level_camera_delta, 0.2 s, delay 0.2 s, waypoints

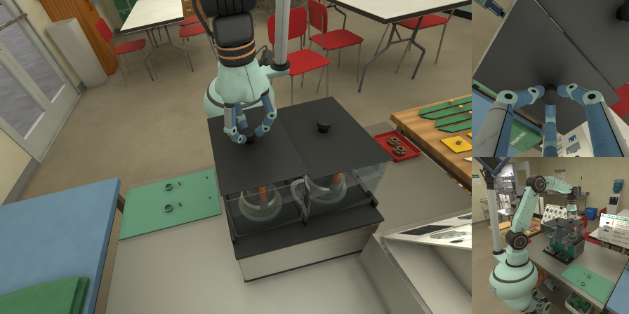R -19 300 373, 0 100 1, 41 1 -91, 24, tips 0 -19 146, 18 11 146, -18 11 146. Base. Camera 1418, -10 70 70, 99 15 0

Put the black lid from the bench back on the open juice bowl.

R500502500500502500486t500514493i482490490m519488489 B500500500
